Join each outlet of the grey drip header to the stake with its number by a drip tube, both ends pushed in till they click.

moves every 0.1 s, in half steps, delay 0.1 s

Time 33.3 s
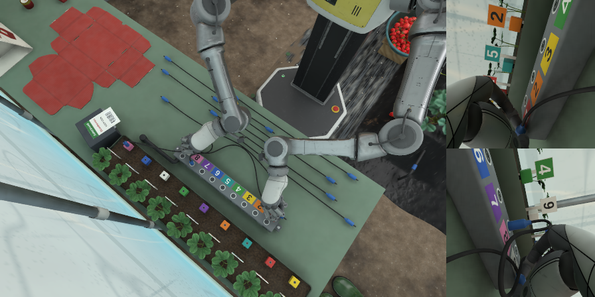C571 R459738339434570527441475424000t518540622i519565623m507548571r489545563e486654410 L541738274544570444558525577000t518459622i518434623m507451568r489453561e619686322

Rt501508498i501492498r500501498 Lt500493497i501508498
Rt501512496i502489496 Lt501490496i502510496
Rt502520492i503482491m500500501r500499500 L497508501t502482492i504518492m500501501r500501501e488476492
Rt503527487i505475486r500500501 Lt502475487i505525486e481448484
Rt503526487m500500499r500501500 Lt503475488r501500500e475436483
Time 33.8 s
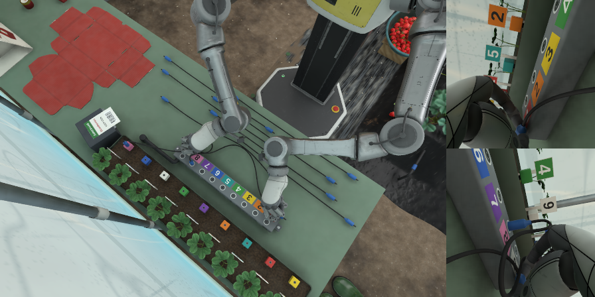C571 R459738339434570527441474424000t518541622i519565623m507548570r489546562e486655410 L541738274544570444558526577000t518458621i521435623m507452569r489454561e618681320

Rt503526487r500501499 Lt502476488m500500499r500499499e471434487
Rt503526487i505475486 Lt502475487e469434491
Rt503526487 Lt503475487e467432494
R503506499499500497500t503526487 L502500501502500501500t503475487e475444496
R503486499495504497500t503526487 L499482502504500505500t503475488e497460494
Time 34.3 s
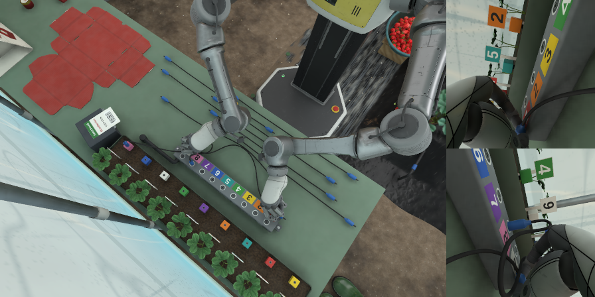C571 R459738339435571527441474424000t518541622i519564623m507548568r489547561e486654411 L540738274543571444559526577000t518458622i519435623m507452568r489453561e611664318

R504458497484512496500t503526487 L495456502511500513500t503475487e520462488
R506428497468522492500t503524489i505477487m500500499r500500499 L487426504518498525500t502477489i504523488m500499500e531454484
R510416498458526490500t502519492i503482491m500501498 L481410506521498533500t502481492i503519491m500499499r500500499e535452484
R508420497456528489500t501514495i502487494r500501499 L475414505525498535500t501486494i502514494e533456488
R507426490455530488500t502517493i503484492 L465422502526498533500t501488495i501511495
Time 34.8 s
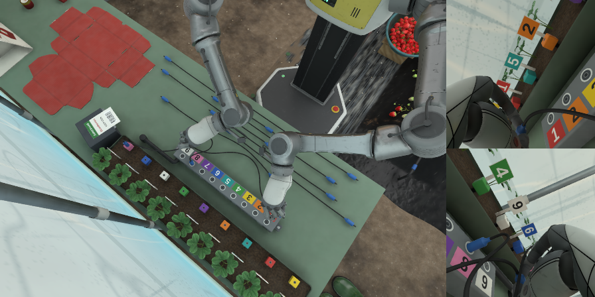C571 R461723337444582516426460446000t518540622i519564623m507549567r489547560e482646414 L535722275526587457552525582000t518459622i519435624m507451567r489453560e619652314

R508430484455530486500t502519492i504481491m500500501 L457428500526498533500t501488495
R510434480457528487500t502522490i504479489r500499500e505478496 L453434500525498535500t501488495
R514430478456528489500t502521490i504480489e513470489 L447436502524498537500t501488495
R518434473456528489500t502515494i503485493m500500499e518478482 L442442504525498535500t501486494i502513494m500500501
R525440465456528489500t501513495i501488494e524492476 L436452505525498535500t501487495i502512495
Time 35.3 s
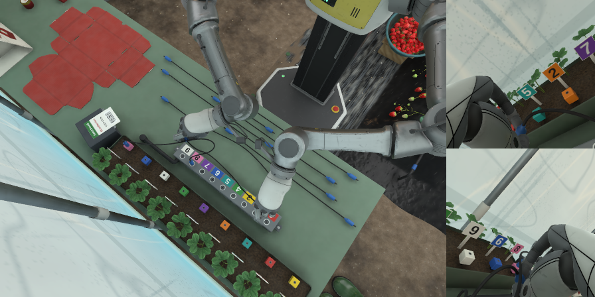C571 R464705329456589493412455486000t518541622i520564624m507549567r489547560e483638413 L520706276497598480543520588000t518459622i518435624m507451567r489453560e622646313

R527454457456528489500t501514494i501486493m500499500e533496470 L430462504525498535500t501485494i503514494
R528462449455528488500t502517493i503484492e544492462 L427470503525498535500t501483493i503517492
R528480447455528488500t502520491i504481490m500500501 L424476503525498535500t502480491i504519490
R525504448456528489500t502522490i504479488 L424480503524498537500t502478489i504521488
R518534460456528489500t503524488i505477486 L421486504522498536500t503475487i505523486e454532515
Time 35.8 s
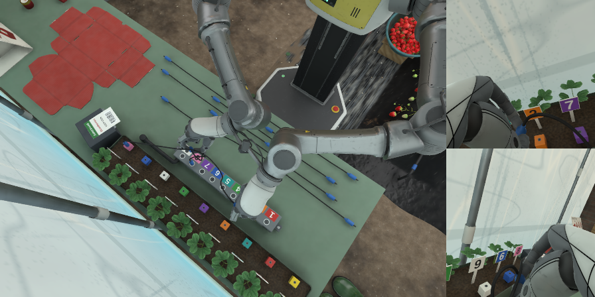C571 R471698314460586468409468527000t518541622i519564623m507549567r489546560e493639404 L499698277466594503537510592000t518459622i519436624m507451568r489453560e615650315

R511558479454528490500t503527486i505475484 L420494502522496536500t503474487i505524486e446528517
R507570495454528490500t503526487e524554483 L425510502524496537500t503474487e450534519
R505574503455528488500t503526487i505475485e522552489 L432532501524498537500t503474487e453546521
R507580504460526491500t503526487 L447562502521498533500t503474487e458568525
R506592505466520492500t503526487 L469592507518498530500t503474487e473592526
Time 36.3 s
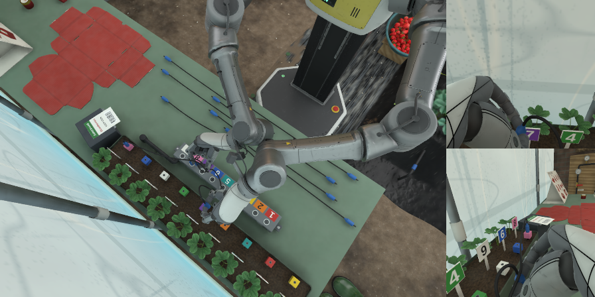C571 R473716310456572446418494557000t518541622i519564623m507549568r489546560e498653401 L479702278439576521533500594000t518459622i519436623m507451568r489453560e604659320

R505584507479512493500t503526487 L488596510514498521500t503474487e483588525
R505558507490506497500t502522490i504479489 L500572509506498510500t503474487e487562520
R503528506t502518492i504482491 L502536510t503474487e488532514
Rt501513495i502488494m500500499r500501500 L503514508t502479490i504520489m500500499e489514508
Rt501513495 Lt501484493i502515493m500500498r500499499
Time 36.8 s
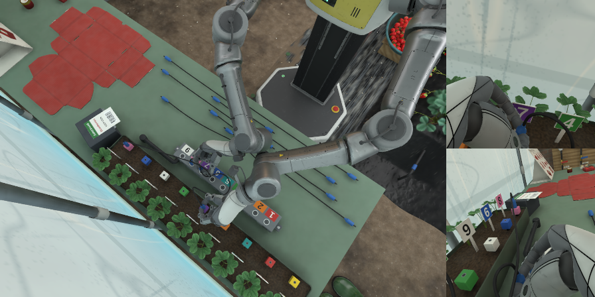C571 R474730311455568442422501563000t518540622i519564623m507549567r489547559e501663400 L477717279432569525532497595000t518459622i519436623m507451568r489453560e603673323

Rt501513495 Lt501488495i502511495m500500499
Rt501513495m500500501 Lt501488495r500500501
Rt501513495r500499501 Lt501488495m500500501
Rt501513495 Lt501488495
Rt501513495 L501496507t501488495
Rt501513495 Lt501488495
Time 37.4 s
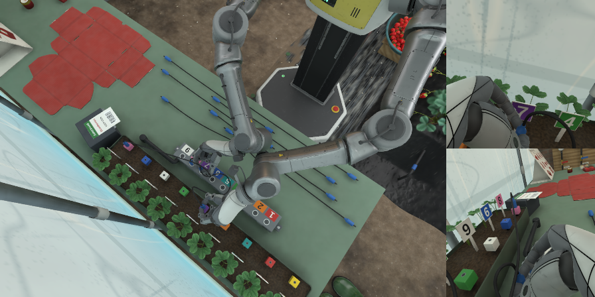C571 R474730311455568442422501563000t518540623i519565624m507549568r489546560e501663400 L477718279432569525532497595000t518460622i518435624m507451567r489453560e603673323

Rt501513495 Lt501488495
Rt501513495 Lt501488495
Rt501513495 Lt501488495
R499500502t501513495 L500500504499500502500t501488495
R498508504497500501500t501513495 L498506504500500504500t501488495
R498514504496498503500t501513495 L499514502502500510500t501488495
R498516504497498501500t501513494 L499516502t501488495
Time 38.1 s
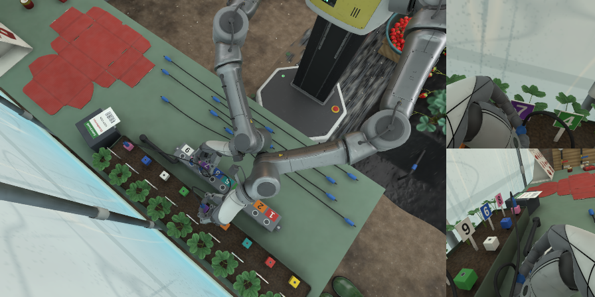C571 R474731311454567441422501562000t518540623i519565624m507549568r489546560e501664400 L477719279430566525532498595000t518460622i518435624m507451567r489453560e603675324

R500514504t502514494i503486494 L501514503t501486494i503513494
R500512504t502517493i503483492 L500508504t501488495i502511495
R499510502t502519491i503481490 L501510503t501488495
R499512502t502522490i504479488 L501512503t500488496
R497512501t503524488i503477486 L501514503t501488495
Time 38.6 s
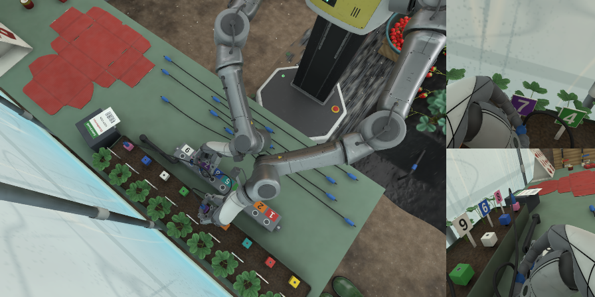C571 R474734311454566441422502562000t518541622i524564624m507549568r489546560e502666400 L477722279429565525532498595000t518460622i519435624m507451567r489453560e603678325

R495510502t503526487i500475484 Lt501485494i503514493
Rt503526487 L499510502t501482493i503516492
Rt503526487 Lt501480491i503519490
Rt503527487 Lt502478490i504521489
Rt503527487 Lt502475488i502523487
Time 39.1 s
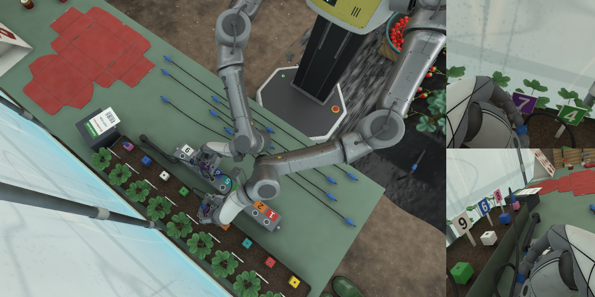C571 R474734311454566441422502562000t518540622i520564623m507549568r489546560e502666400 L477723280429565525532498595000t518459621i523436623m507451567r489453560e602679325

Rt503527487 Lt503474488i501523486
Rt503527487 Lt503474487
Rt503527487 Lt503473487
R498508504498500499500t504531484i505472481 Lt504470484i506526483
R497508505495500497500t505535480i506468477 L502506501502500501500t505465480i507530479
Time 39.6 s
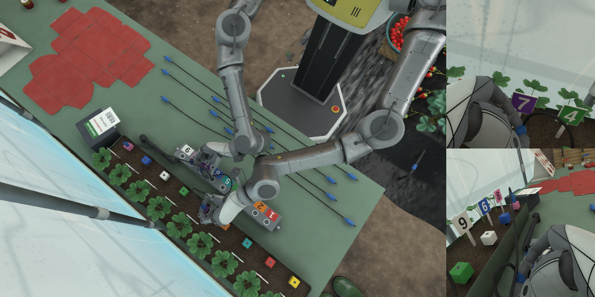C571 R474734311454566440422502562000t518540622i520564623m507549568r489546560e502666400 L476723279429565525532498595000t518460622i519436623m507451567r489453560e602679325

R495508504492500494500t505536479 L502506501504498502500t505465479i507531478
R495512504494500495500t505536479i507468476 L502510501504498502500t505464479
R498514504t505535479i507467476 L502516501t505465479
R498518504t505536479 L502524501t505465479
R497522501t505536479e514508494 L501530498t505465479
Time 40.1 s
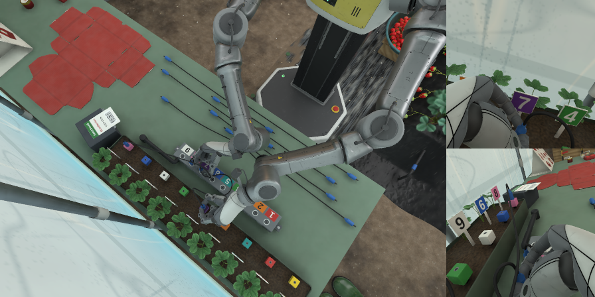C571 R474735311456564437422506562000t518541622i519564623m507549568r489546560e501667401 L477723280427564526532497595000t518459621i519436623m507451567r489453560e602680326

R497526501t505536479e514508494 L501534498t505465480
R496528503t505535479e512508495 L500530500t505465480i507532477
R498528504t505535480 L501530498t505465480
Rt505536480 L501530498t505466480
Rt505536480 Lt505466481
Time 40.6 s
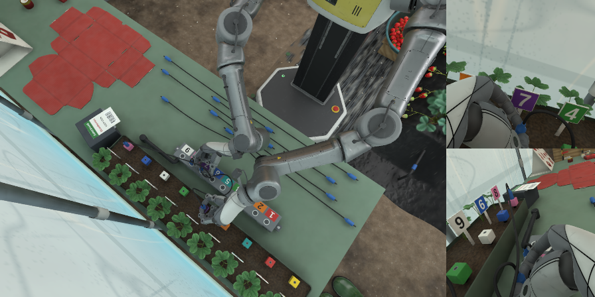C571 R474736311455564437422506562000t518540621i519564622m507549568r489546560e502666400 L477725280427563526532498595000t518458621i519435622m507451567r489453560e601681327

Rt505536480 Lt505466481
Rt505536480 Lt505466481
Rt505536480 Lt505466481
Rt505536480 Lt505466481
R497526501505500496500t505536480 Lt505466481
R497526501507500495500t505536480 Lt505466481
R497528501506500497500t505536480 Lt505466481
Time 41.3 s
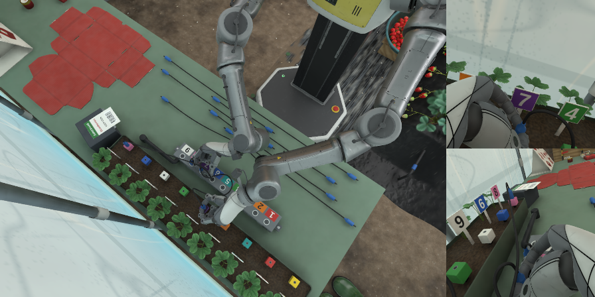C571 R474736311456566439422506562000t518540621i520564622m507549568r489546560e503666400 L477725280427563526532498595000t518458621i519435622m507451567r489453560e601681327

R497532501t505536480 Lt505466481
Rt505536480i507468477 Lt505466481
Rt505536480 Lt505466481
Rt505536480 Lt504466481
Rt505536480 Lt504466481
Rt505536480 Lt504466481
Rt505536481 Lt504466481
Rt505536481 Lt504466481
Rt505536481 Lt504466481
Rt505536480 Lt504466481
R499528502503500499500t505536480 Lt504466481
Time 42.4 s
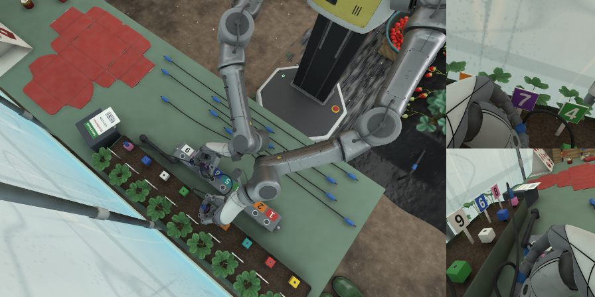C571 R474736311456566439422505562000t518541621i520564622m507549568r489546560e503666399 L477725280427563526532498595000t518458621i519435622m507451567r489453560e601681327

R499524502t505536480 Lt504466481
R496524503t505535480 Lt504466481
Rt505535480 Lt505466481
R498524504t505535480 Lt505466481
R499524502t505536480 Lt505466481
Rt505535480 Lt505466481
R498524504t505535480 Lt504466481
Rt505535480 Lt504466481
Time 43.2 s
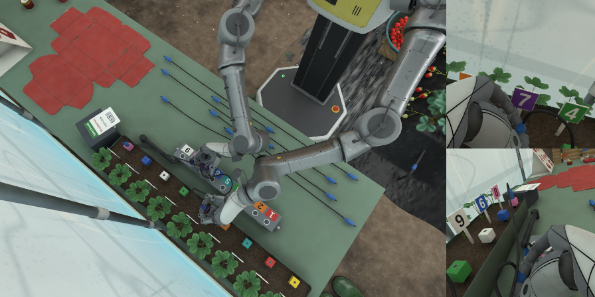C571 R474736311456566440422505562000t518541621i519564622m507549568r489546560e504666399 L477725280427563526532498595000t518458621i519435622m507451567r489453560e601681327

R497524501t505535480 Lt504466481
Rt505535480 Lt504466481
Rt505535480 Lt504466481
R498524504t505535480 Lt504466481
Rt505535480 Lt504466481
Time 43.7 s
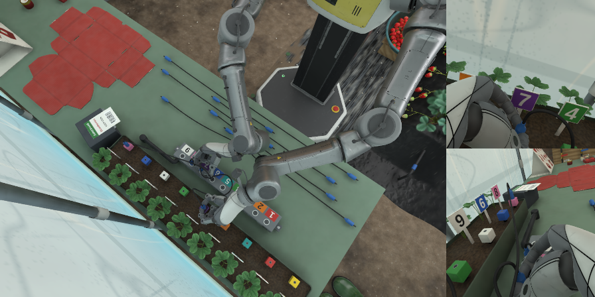C571 R474736311456566440422505562000t518541621i519564622m507549568r489546560e504666399 L477725280427563526532498595000t518458621i519435622m507451567r489453560e601681327

Rt505535480 Lt504466481
Rt505535480 Lt504466481
Rt505535480 Lt504466481
Rt505535480 Lt504466481
Rt505535480 Lt504466481
R499530502t505535480 Lt504466481
R499534502t505535480 Lt504466481
Rt505535480 Lt504466481
Rt505535480 Lt504466481
Rt505535480 Lt504466481
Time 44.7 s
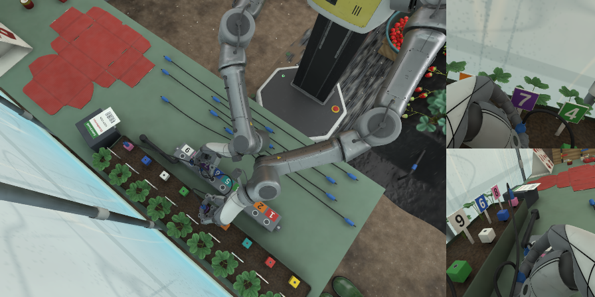C571 R474736311455566440422504563000t518541621i520564622m507549568r489546560e504666399 L477725280427563526532498595000t518458621i519435622m507451567r489453560e601681327

Rt505535480i507467478 Lt504466481
Rt505535480 Lt504466481
Rt505535480 Lt504466481
R498532504t505535480 L501528498t504466481
R498522504t505535480 L501522498t504466481
R498512504t505535480 L501514498t504467481
R499502502t505535480 L500508500t504466481
R499496502t505535480 L502504501t504466481
R499490502t505535479 L502500501t504466481
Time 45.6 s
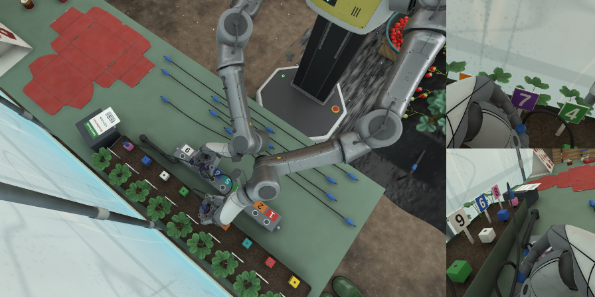C571 R474736311456567440422505562000t518541622i519564622m507549568r489546560e503665400 L477724280428564526532497595000t518458621i519435622m507451567r489453560e602680326

R498488504t505535479 L501498503t504466480
R500488504t505535479 L501496503t504466480
Rt505535479 Lt504466480
Rt505535478i508466476 Lt504466480
R498490504499500502500t505535478 L503498504t504466480
Rt505535478 Lt504466480
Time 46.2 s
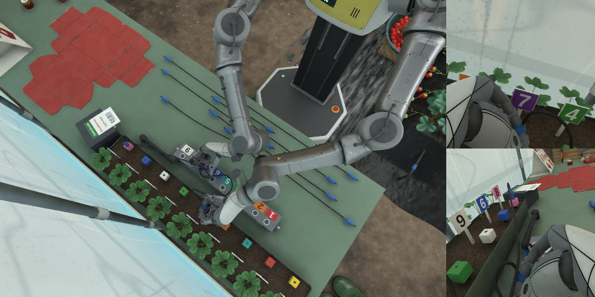C571 R474735311456567440422505562000t518542622i519565623m507549568r489546560e502664400 L476724280428564526532497595000t518458621i519435622m507451567r489453560e603680326

Rt505535478 Lt504466480
Rt505535478 Lt504466480
R498490504t505535478 Lt504466480
R498488504t505535478 Lt504466480
Rt505535478 Lt504466480
R500490504t505534478 Lt504466480
Rt505534478 Lt504466480
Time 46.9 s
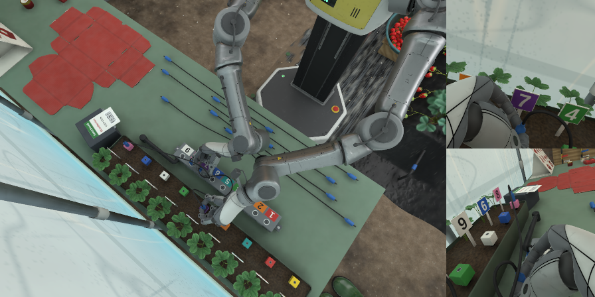C571 R473733311456566440422504563000t518542622i519565623m507549568r489546560e501663400 L476724280428564526532497595000t518458622i519435622m507451567r489453560e603680326

Rt504530482i507470480m500500499r500501499 Lt503470483i506529482r500500499
Rt503525487i506474485m500501498r500501498 Lt503472485i506528484
Rt502520490i504478489m500501497 Lt504469482i507530481
Rt501517493i503482492m500500499 Lt504469482
Rt502517493m500499501 Lt503473486i506525485m500500499
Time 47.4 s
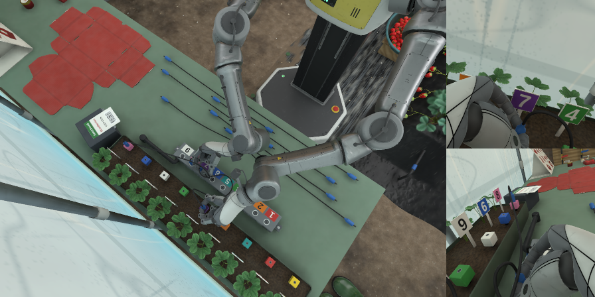C571 R473733311456567440422504562000t518541622i519564623m507550565r489547559e501663400 L476724279428564526532497595000t518458622i519435623m507451567r489453559e603680326

R500500504t502517492r500500501 Lt502479490i504521490m500500498r500499499
R499500506t502518492 Lt501483493i503516493m500500499
Rt502518492m500500501 Lt501483493r500500501
Rt502518492 Lt501481491i503518491m500500501
Rt502518492 Lt502478489i504522488
Rt502518492 Lt502478489i504521488
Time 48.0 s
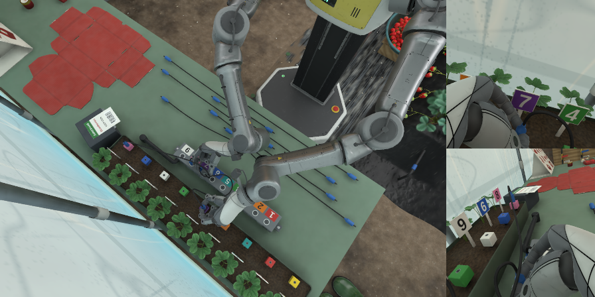C571 R473733311456567440422504562000t518541623i519564624m507549567r489547560e501663400 L477724279428564526532497595000t518459622i519435623m507451567r489453560e603680326

R501500503501500503500t502520491i504481490 Lt502476488i505523487
R503502504502500510500t503523489i505477487 Lt503473485i505526484m500500501
R503506504503500513500t503527486i505474484 Lt503470483i505529481r500501500
R503514504t504530483i507472481 Lt502474486i505525485m499500500r500500499
R500516504t504533481i507469479 Lt502479490i504520489m500500498
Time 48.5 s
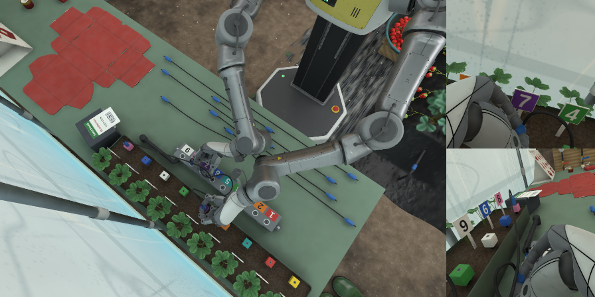C571 R474734311452564441422499562000t518541622i519564623m507549567r489547560e504664399 L477724279428564526532497595000t518459622i519435623m507451567r489453560e603680326

R497512505500500500500t505536479i507467476 Lt501483492i503516492m500500499
Rt505536478 Lt501483492
Rt505536479 Lt501483493m500500501r500500501
Rt505536479 Lt502480490i502520489
Rt505536479 Lt502476488i502523487
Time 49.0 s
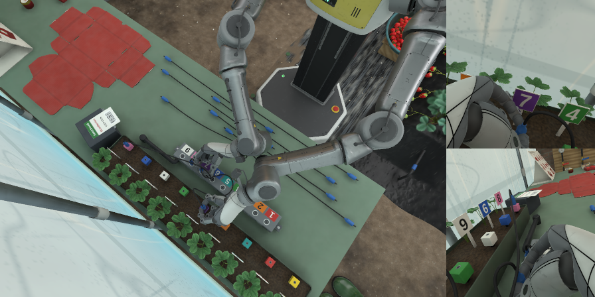C571 R474735311452564440422499562000t518541622i519564623m507549567r489547560e504665399 L477724279428564526531497595000t518459622i520435623m507451567r489453560e603680326

Rt505536479 Lt503476488
Rt505536479 Lt502482491i504518491r500500499
R499506506t504532482i506470479m500500501r500499501 Lt501483492i503516492
R499502506t501517491i503482490m500499505r500498505 Lt502481492i500518491
R501502507t499498499i500499499m500497509r500496508 Lt503478490i498521488r500501501
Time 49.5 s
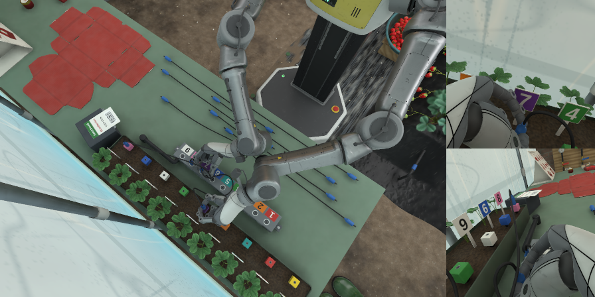C571 R474735311452564441422499562000t518540622i521564623m507548569r489546561e504665399 L477724280428564526532497595000t518459621i523436623m507451567r489453559e602680326

Rt499491501i498506501m499499508r500499506 Lt502479490i500521488
R500500509t499491501i496507501m499500507r500499506 Lt503478490
R504498509t498492501i497507501m500501505r500500505 Lt504475487i504524485
R507496513t499494500m500500502 Lt504472485i504527483
R511496514i498503500m500500501r500500501 Lt505469482i506530479
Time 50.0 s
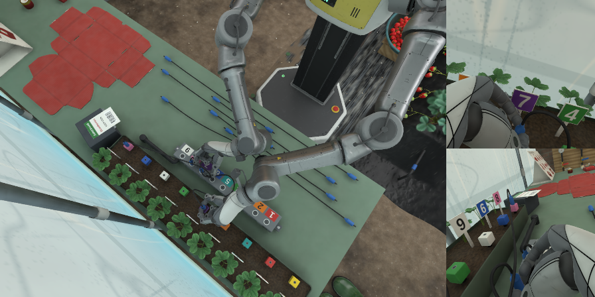C571 R475735313452565441422499562012t516530622i518571624m507547580r489544571e503664399 L476724279428564526532497595000t518458621i519436623m507451567r489454560e603680326

R511496517t500499500 Lt505466480i507532477
R514494521 Lt505466480
R514492525t500501500i499500500 L503500504500500500500t505466480
R512490529 Lt505466480
R512488529t500502500i499499500 Lt505466480
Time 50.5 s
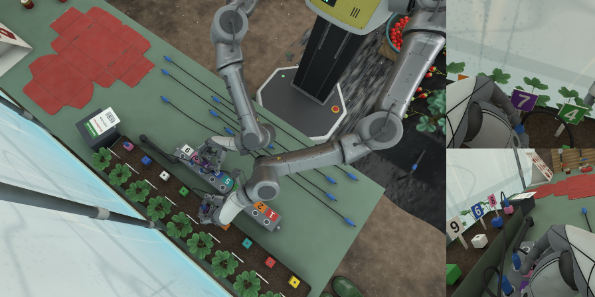C571 R478734318452564441422499562013t516530622i518572624m507547580r489544571e499662401 L476724280428564526532497595000t518458621i519436623m507451567r489454560e603680326

R510484525i500498500 Lt505466480
R506486519 Lt505466480
Lt505466480
L504500502t505466480
Lt505466480
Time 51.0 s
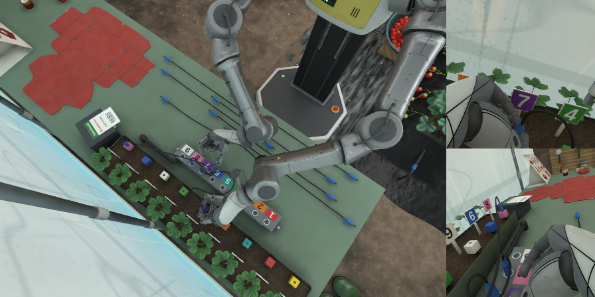C571 R479732321452564441422499562011t517531622i518571624m507547580r489544571e496659403 L476724280428564526532497595000t518458621i519436623m507451567r489454560e602680326

Lt505466480
Lt505466480
Lt505466480
R503498499 Lt505466480
Lt505466480
Lt505466480
Lt505466480
Lt505466480
R499498502 Lt503474486i505526484
Lt501491497i501510496
L503500504500500500500t500501500i500500501
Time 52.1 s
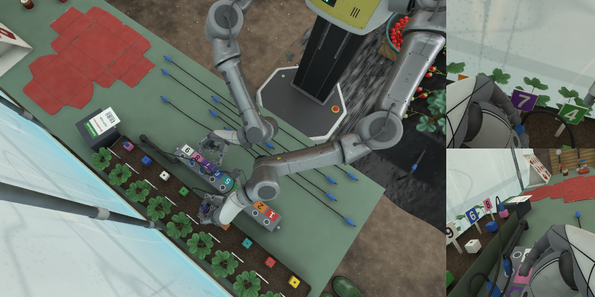C571 R479732321452565441422499562011t517531622i518571624m507547580r489544571e496660403 L476724279428564526532497595000t518459621i519436623m507451567r489454560e602680326

L504500505i500499500
L507498504
R498496495501500498500 L518490500t500500499i500500499
R496496487502500496500 L535478498t500502499i500498499e532486483
R494496481505500496500 L558464496t499507500i499496499m500501504r500501503e562478471
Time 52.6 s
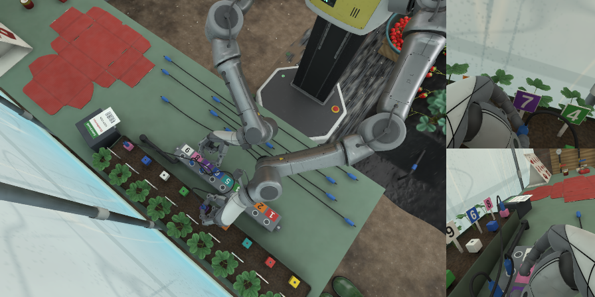C571 R479732319453566441422499562011t517531622i518571624m507547580r489544571e497660402 L480722279428564526532497595002t518461621i519433623m507451567r489454560e607680324

R491498478505500496500 L579456496i499496500m500501506r500501506e581476465
R489500478505500496500 L589456497t499505501i499499501m500501506r500501506e589478467
R486500484505500496500 L589456501m500500507r500501506e591474473
R485502485503498495500 L590462504m500500506r500501505e590472479
R486504488 L592468505m500501505r500501504e587474484
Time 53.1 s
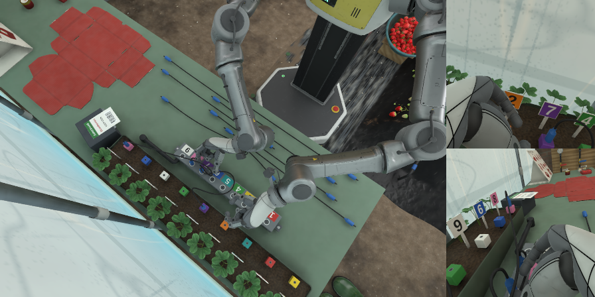C571 R476732313456570444422500562011t517531622i518571624m507547580r489544571e501661400 L502712277427564526531498595010t517468622i518430624m507452577r489456569e632674315

R488506492500500500500 L595474504m500500502e590474490
R492506494 L590478504m500500502e583476496
L568484504e557480498
R496502500i500499499 L541492503e534484500
Ri500498499 L516496504
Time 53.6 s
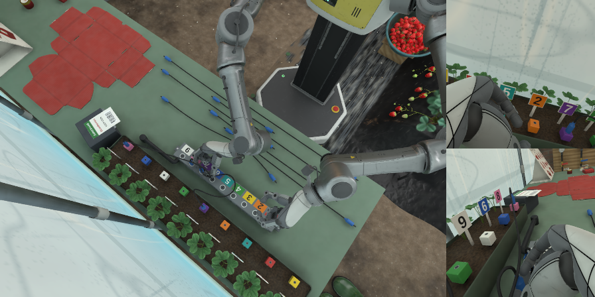C571 R474734311455570445422500563011t517531622i518570624m507547580r489544571e503663399 L522707277427564526532497595010t517468622i518430624m507453580r489456571e652669314

hold
hold
hold
Ri500499500
hold
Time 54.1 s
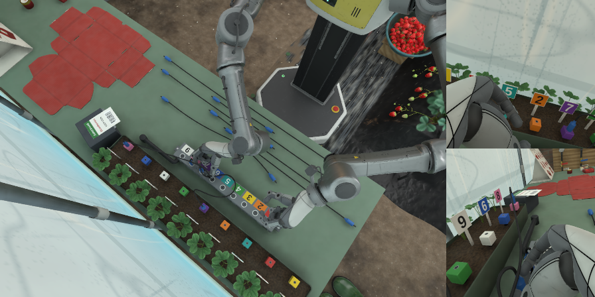C571 R474734311455570445422500563011t517531622i518570623m507547580r489544571e503663399 L523707277428564526532497595010t517468622i518430624m507453580r489456571e653668314

L499498502
L497498501
hold
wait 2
R502500501t500503500i500497500
Rt501505500i501495500
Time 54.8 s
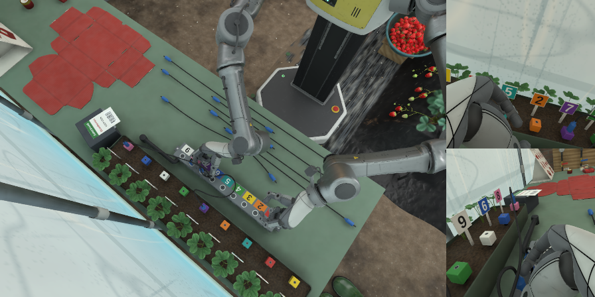C571 R474734311455570445422500563010t517532622i518570623m507547580r489544571e504663399 L522707277428564527532497595010t517468622i518430624m507453580r489456571e652668314

R502500501t501505500
Rt501505500i501495500
Rt501505500i499500500
Rt501505500
Rt501505498i501494497
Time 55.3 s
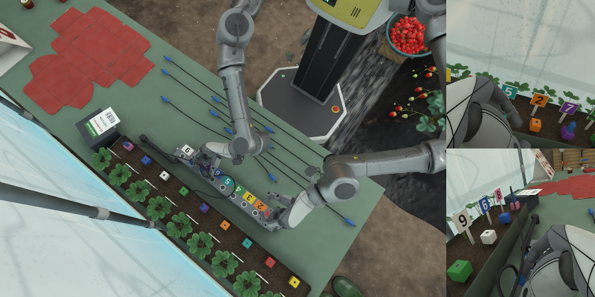C571 R474734311456570445422500562002t518538623i518566624m507547580r489544571e504663399 L522707277428564527532497595010t517468622i518430624m507453580r489456571e652668314

Rt501514494i503483492m500500497r500500497
R501492503t502523489i505475486
R501486503t503525488i506474485m500500496r500500497
R501478503t503525488i505475485m500500497r500500497
R500472504t503525488m500500497r500500497
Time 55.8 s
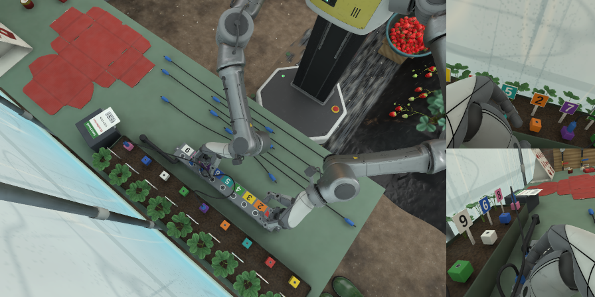C571 R474733311456570445422500562000t518540622i519563623m507547576r489544568e503661399 L522707276428564527532497595010t517468622i518430624m507453580r489456571e652668314

R497468505t503525488m500500497r500500497
R496464507t503525488m500500497r500501497
R491454513t503525488m500500497r500501497
R485444519t503525488m500500497r500501497
R476442526t503525488m500500497 L500496504
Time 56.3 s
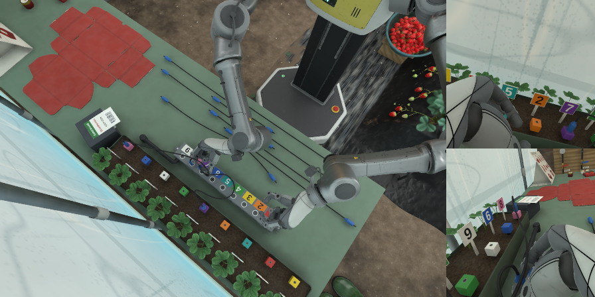C571 R473723312456570444422500562000t518540622i519563623m507547571r489545563e497654401 L522707276428564527532497595010t517468622i518430624m507453580r489456571e652668314

R469452534t503525488m500501497r500501498
R461464541t503525488
R454476546t503525488m500501499r500501499
R451486547t503525488e456492538
R454490546t503525488e458496537
